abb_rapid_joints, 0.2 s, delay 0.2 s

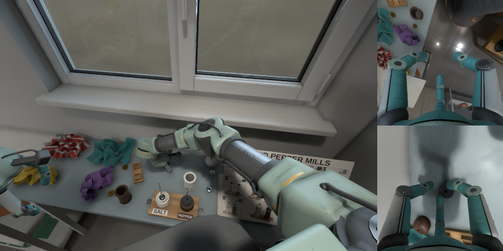R joints 68 4 -112 55 -144 82 97, 592 -102 24, 26 -32 -91, -57 72 -41, 31, tips 0 -23 147, 20 11 147, -20 11 147. L joints 131 50 -126 130 -96 86 -112, 373 240 380, 1 0 -100, -92 -40 0, 60, tips 0 38 147, 33 -19 147, -33 -19 146. Torso joints 491. Base. Head -21 44. Camera 103 -28 750, 67 -26 -70, -36 -93 0
T_ROB_R: MoveAbsJ [68.0,3.7,-111.7,55.1,-144.5,81.5,96.9], vmax, fine, tool0;
T_ROB_R: g_MoveTo 30.5;
T_ROB_R: Set_thumb [0.0,-23.1,146.6];
T_ROB_R: Set_index [20.3,11.5,146.9];
T_ROB_R: Set_middle [-20.4,11.4,146.9];
T_ROB_L: MoveAbsJ [131.5,49.5,-125.9,129.7,-96.5,85.9,-112.2], vmax, fine, tool0;
T_ROB_L: g_MoveTo 59.6;
T_ROB_L: Set_thumb [0.0,37.7,146.9];
T_ROB_L: Set_index [32.7,-19.1,146.7];
T_ROB_L: Set_middle [-32.9,-18.7,146.3];
Set_torso [491.0];
Set_base [0.0,0.0,0.0];
Set_head [-21.0,44.1];

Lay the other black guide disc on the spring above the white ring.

T_ROB_R: MoveAbsJ [68.0,3.7,-112.0,56.1,-144.7,82.0,97.5], vmax, fine, tool0;
T_ROB_R: g_MoveTo 33.0;
T_ROB_R: Set_thumb [0.0,-23.5,146.8];
T_ROB_R: Set_index [20.9,14.9,147.1];
T_ROB_R: Set_middle [-19.8,13.8,147.5];
T_ROB_L: MoveAbsJ [131.4,49.5,-125.9,129.6,-96.5,85.9,-112.2], vmax, fine, tool0;
T_ROB_L: g_MoveTo 59.8;
T_ROB_L: Set_thumb [0.0,37.8,146.9];
T_ROB_L: Set_index [32.6,-19.2,146.7];
T_ROB_L: Set_middle [-33.1,-18.5,147.1];
Set_base [0.0,0.1,0.0];
